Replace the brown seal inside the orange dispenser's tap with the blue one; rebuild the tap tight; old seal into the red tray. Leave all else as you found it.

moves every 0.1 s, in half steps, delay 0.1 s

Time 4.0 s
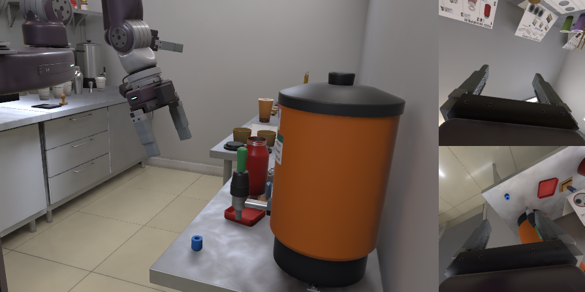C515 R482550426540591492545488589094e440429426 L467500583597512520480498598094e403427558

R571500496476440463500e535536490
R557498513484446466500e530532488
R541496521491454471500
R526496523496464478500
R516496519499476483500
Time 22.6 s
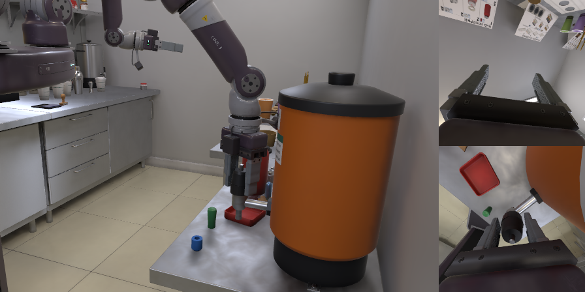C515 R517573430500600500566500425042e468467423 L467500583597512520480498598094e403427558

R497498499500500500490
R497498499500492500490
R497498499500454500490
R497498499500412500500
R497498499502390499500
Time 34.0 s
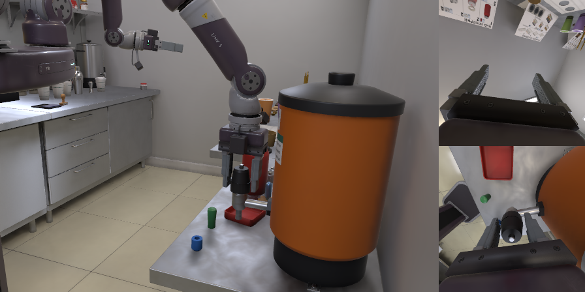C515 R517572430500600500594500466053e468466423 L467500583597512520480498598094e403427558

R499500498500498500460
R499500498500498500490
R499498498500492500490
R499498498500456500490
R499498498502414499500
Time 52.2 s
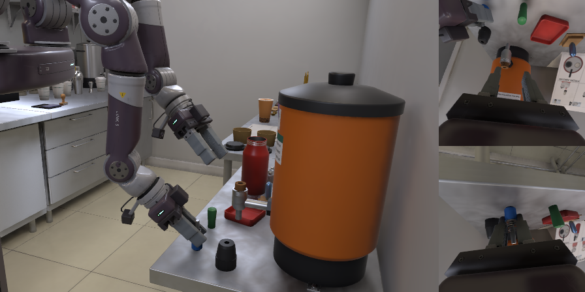C515 R497599420570571505494500600023e452489418 L505559440563569464549500587046e446456473

L504504485
L503498496500500500500
hold
hold
hold
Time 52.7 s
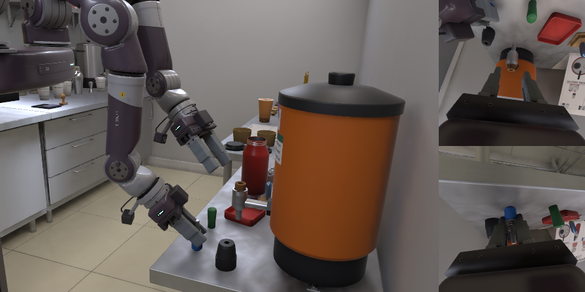C515 R497599420570571505494500600023e452489418 L506561435561571465550500587046e445458471

hold
L497498504
hold
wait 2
L511504495
L525512486
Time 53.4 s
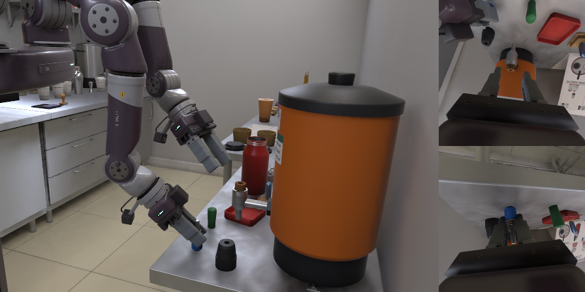C515 R498599420570571505494500600023e452489418 L506561436561571465550500587046e445458471

L535520479
L538520478
L535518481
L528514485
L521512488
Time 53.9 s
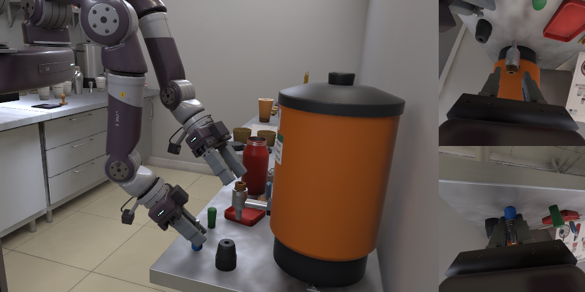C515 R498599420570571505494500600023e452489418 L516567430561571465550500587046e448467470

L517510490
hold
L502498499
hold
L498498501500500500471
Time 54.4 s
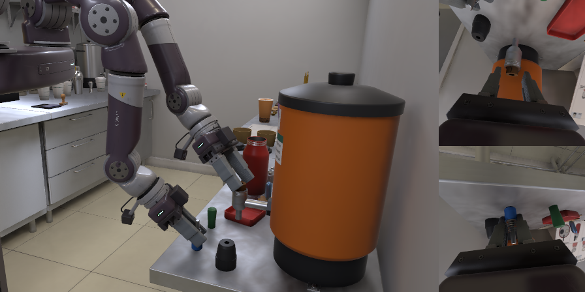C515 R498599420570571505494500600023e452489418 L519568428561571465550500587046e449472469

hold
hold
hold
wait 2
L498482501
L495464504
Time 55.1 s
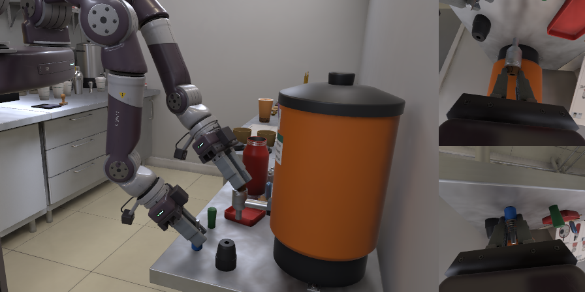C515 R498599420570571505494500600023e452489418 L519568428561571465550500587021e449472469

L481452511
L464454521
L443454533
L428452545
L422448556500498500500
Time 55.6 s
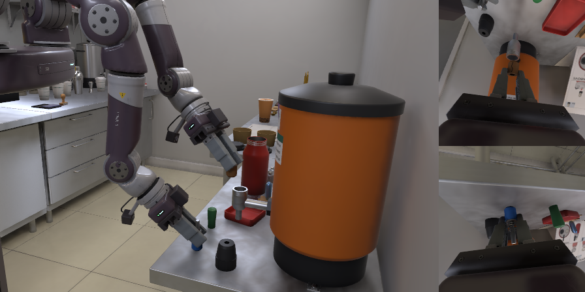C515 R498599420570571505494500600023e452489418 L512558432561571465550500587021e446458471

L429446564501494502500
L437446574502492504500
L446446578502490504500
L450446583502488504500
L454444586502486504500
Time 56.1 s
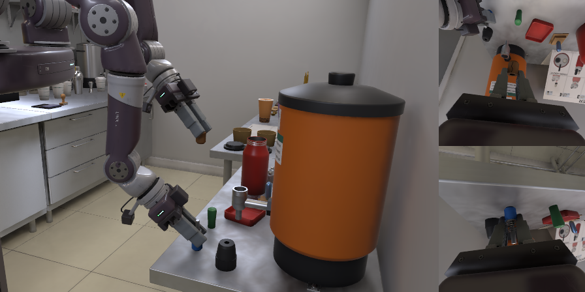C515 R498599420571571505494500600023e452489418 L495544450562572468546500589021e438438479

L455444587502484504500
L457444587502482504500
L458448584502482504500
L460452576504484503500
L470462558503486501500
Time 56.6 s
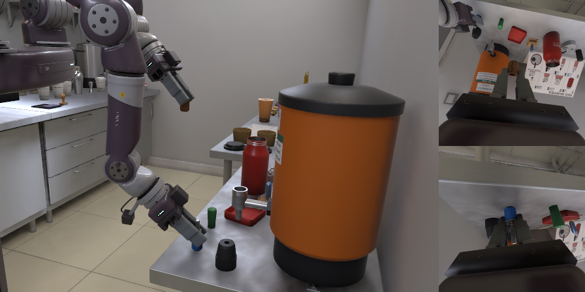C515 R498599420571571504494500600023e452489418 L483530473564574477533501595021e428422492

L481474540501490502500
L490488520501494502500
hold
hold
hold
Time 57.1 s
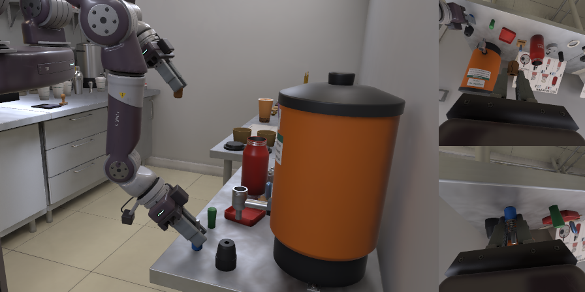C515 R498599420570571504494500600023e452489418 L479525482564575483525500597021e422416497

hold
hold
L497498499
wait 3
R498478501
R498452501
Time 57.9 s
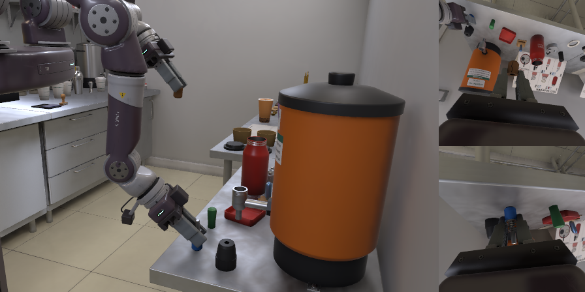C515 R497599420570571504494500600023e452489418 L479525481564575483525500597021e422416497

R502422499
R502404499
R509392505501498497500
R520392510
R545406521500496500500
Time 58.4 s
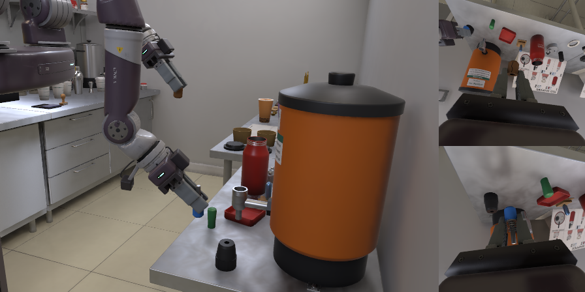C515 R498576421570571505493499600023e451469417 L478525481564575483526500597021e422416497

R566426529500494500500
R573454534500492500500 L498498501
R571478533
R555494527502494499500
R541500521
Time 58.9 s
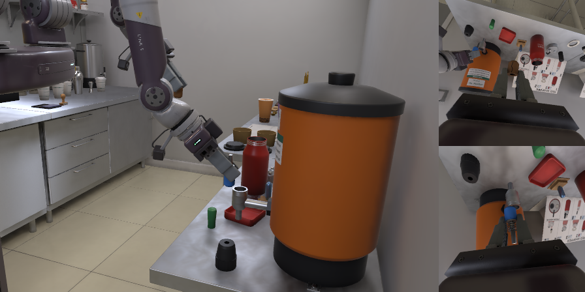C515 R515563428570571508489500599023e451457420 L479524482564575483525500597021e422416497

R520500510499498498500
hold
hold
hold
R500508500
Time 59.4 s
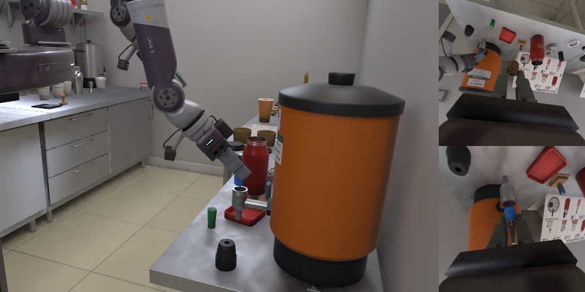C515 R519564430570571509487500599023e453459422 L478524482564575483526500597021e421416497

R501516502
R500518500
R500516500
R497516499
R496512500
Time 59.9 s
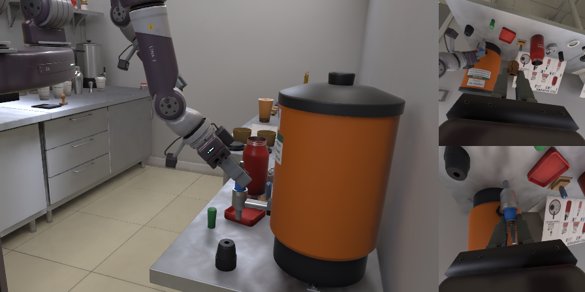C515 R520568430570571509487500599023e454462422 L478524482564575483525500597021e421416497

R496506502
R498502501
hold
hold
R498500501501500502521
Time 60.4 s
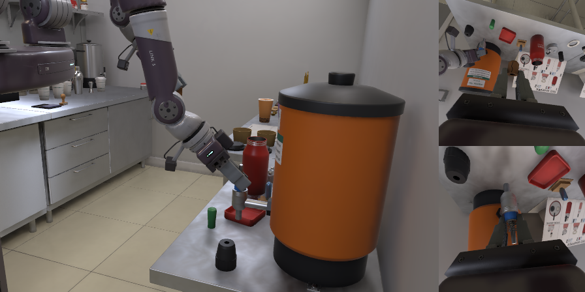C515 R520570430570571509487500599023e455464422 L478524482564575483525500597021e421416497

hold
hold
hold
R493496499
R476494496
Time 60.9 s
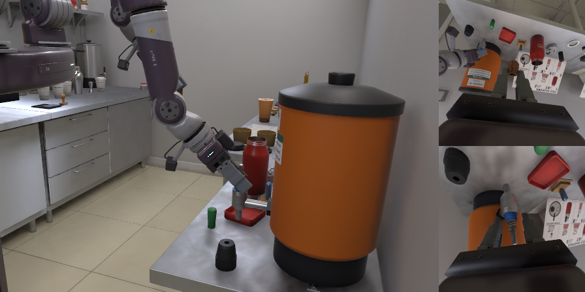C515 R520570430570571510487499599044e455464422 L478524482564575483525500597021e421416497

R463490495
R470492497
hold
hold
hold
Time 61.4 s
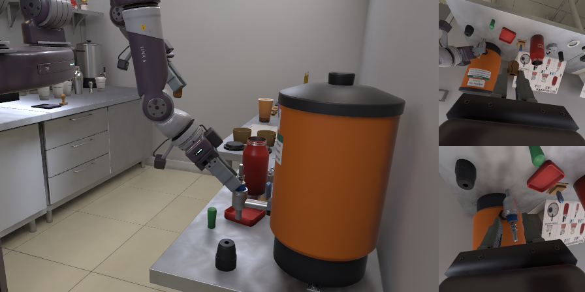C515 R514569429570571510487499599044e453462421 L478524482564575483525500597021e421416497

hold
hold
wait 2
R492496497500500500520
R472494487500502500500
R458496476499504507500
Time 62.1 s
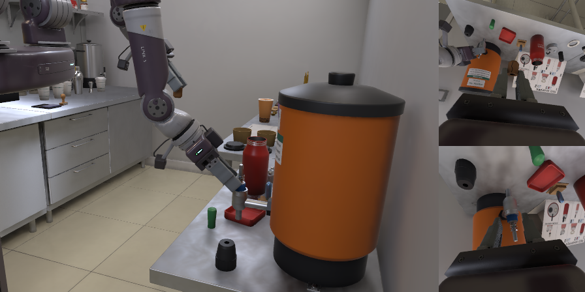C515 R514569429569571510487499599044e453461421 L478524482564575483525500597021e421416497

R466506465499508521500
R483514459497510530500
R498518453496512535500
R503520450497512537500
R503522450498512538500e511500486 Le512498497
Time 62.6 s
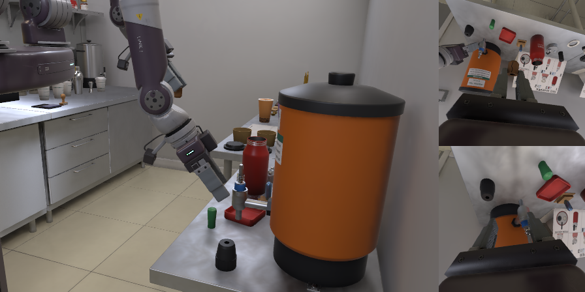C515 R508571420556583504494499600064e453457417 L478524482564575483525500597021e422416497

R501522455500512538500
R503522459498510534500
R503526463500508533500
R505536478503506534500
R504548489503504534500
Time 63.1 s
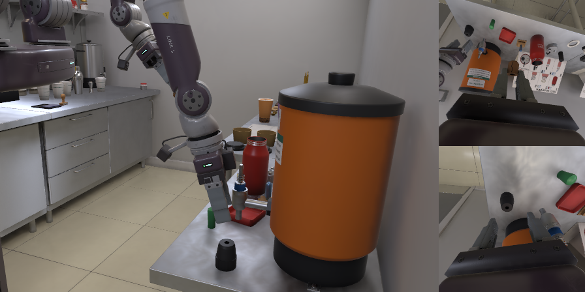C515 R509578408526597499504500600064e462460411 L478524481564575483525500597021e423415496

R501550493502502532500
R501540497501500526500
R500522500501500515500
R498508501
hold
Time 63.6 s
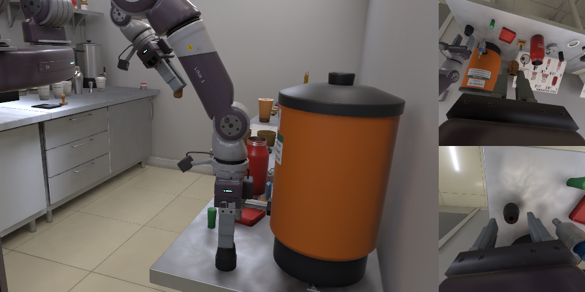C515 R510589406500600501506499600064e468476409 L479524481564575483525500597021e423415496

hold
hold
hold
hold
R497498504
hold
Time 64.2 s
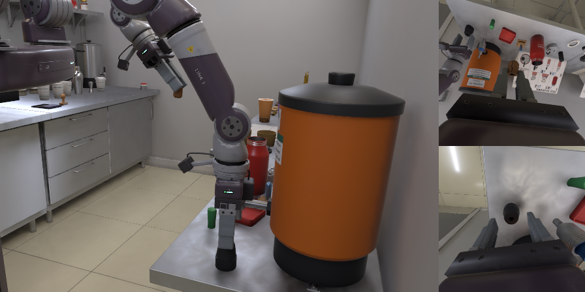C515 R510589406500600501506499600064e468477409 L478524481564575483525500597021e423415496

hold
hold
R498516501
R500536500
R500546500
R500546500
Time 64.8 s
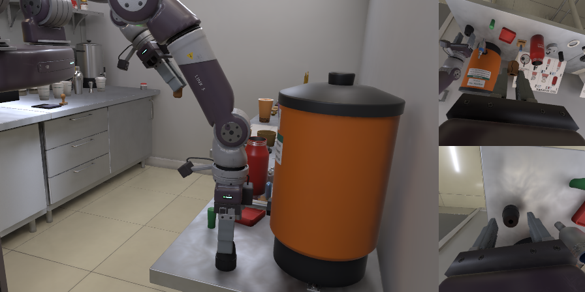C515 R510593407500600501506499600064e468481409 L478524481564575483525500597021e423415496

R498542501
R498534501
R496520502
hold
hold
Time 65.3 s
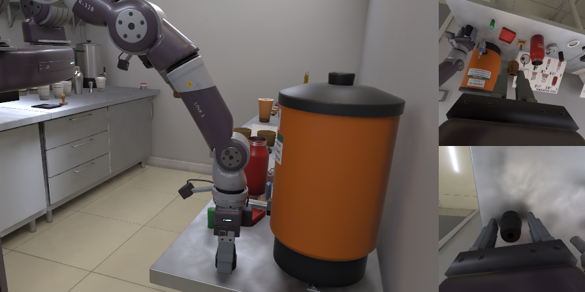C515 R510603407500600501506499600064e467492409 L478524481564575483525500597021e423415496

hold
R498496501500498500460
R498498501500498500460
R500498500500500500460
R498498501500500500490
